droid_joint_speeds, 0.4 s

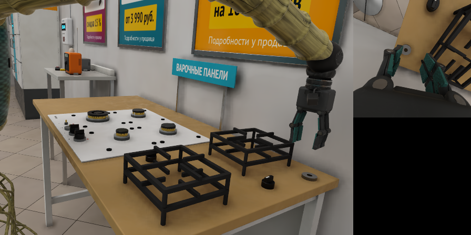R joints 108 34 41 55 -54 -70 -7, 961 -451 118, 0 1 -100, -26 97 1, 54. Torso joints 657. Base. Camera 283 -965 344, 43 87 -24, 90 -43 7

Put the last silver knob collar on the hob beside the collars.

[-0.26, -0.07, 0.09, -0.31, 0.01, 0.01, -0.16, 0.51, 0.000, 0.000, 0.000, 0.000]
